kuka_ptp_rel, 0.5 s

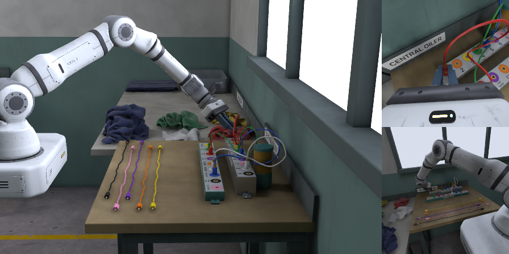R joints -37 59 72 -66 50 113, 740 312 958, 65 -39 -65, -51 -86 0, 11. Torso joints 569. Camera 532 -1305 1420, 3 96 -27, 100 -3 0

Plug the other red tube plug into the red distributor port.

PTP_REL {A1 0.20, A2 0.94, A3 -0.35, A4 -0.54, A5 -0.37, A6 0.64}
GRIP(0.4)
